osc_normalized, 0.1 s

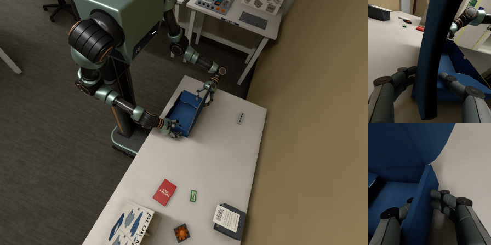R 391 -129 840, 68 37 -63, 25 -93 -28, 10, tips 0 -19 145, 12 9 144, -12 9 143. L 431 115 873, -17 -90 -40, -97 9 22, 43, tips 0 27 145, 12 -31 146, -12 -37 146. Base. Camera 476 -592 1753, -8 50 -86, 91 38 14

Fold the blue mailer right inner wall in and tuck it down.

[0.000, 0.001, -0.016, 0.000, 0.000, 0.000, 1.00, 0.000, 0.000, 0.000, 0.000, 0.000, 0.000, 0.000, 0.000, 0.000, 0.000, 0.000, 0.000, 0.000, 0.000, 0.000, 0.55, 0.000, 0.000, 0.000, 0.000, 0.000, 0.000, 0.000, 0.000, 0.000, 0.000, 0.000, 0.000]
